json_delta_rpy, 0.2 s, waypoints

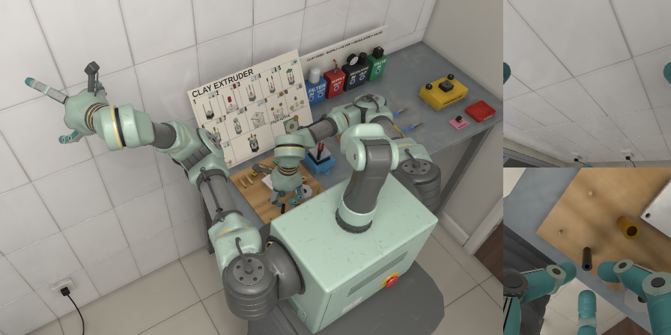R 353 -108 86, -1 0 -100, 17 -98 0, 24, tips 0 -20 146, 17 10 147, -17 10 147. L 572 355 543, 91 24 -35, 25 -97 -2, 142, tips 0 82 147, 71 -41 147, -71 -41 147. Base. Camera -254 419 1236, 52 -35 -78, -54 -84 1

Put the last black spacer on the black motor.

{"right": {"position": {"x": -0.3, "y": 0.2, "z": -5.2}, "rotation": {"roll": 0.0, "pitch": -0.1, "yaw": 0.1}, "thumb": {"thumb_x": 0.0, "thumb_y": -0.1, "thumb_z": 0.0}, "index": {"index_x": 0.2, "index_y": 0.2, "index_z": 0.0}, "middle": {"middle_x": -0.2, "middle_y": -0.1, "middle_z": 0.3}}, "left": {"position": {"x": 0.0, "y": 0.3, "z": -0.2}}, "base": {"forward": 0.0, "left": 0.2, "turn_left": 0.0}}
